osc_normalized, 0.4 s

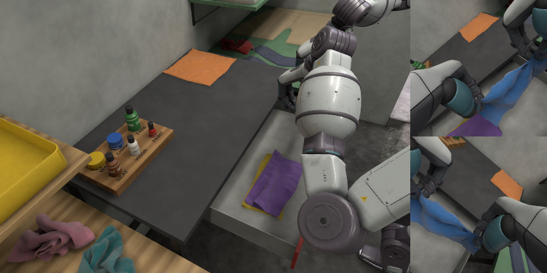R 527 -113 949, -18 -2 -98, 97 14 -18, 0, tips 22 50 152, 29 70 155, 6 69 154. L 525 69 946, -16 2 -99, -98 14 16, 0, tips 22 -48 153, 29 -66 155, 6 -60 153. Base. Camera 352 870 1560, 41 -61 -68, -86 -50 -7

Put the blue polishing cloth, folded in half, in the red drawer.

[-0.236, 0.010, -0.200, -0.005, 0.020, 0.006, 1.00, 0.000, 0.000, 0.000, 0.000, 0.000, 0.000, 0.000, 0.000, 0.000, -0.227, 0.012, -0.200, 0.000, 0.021, 0.003, 1.00, 0.000, 0.000, 0.000, 0.000, 0.000, 0.000, 0.000, 0.000, 0.000, 0.000, 0.000, 0.000]
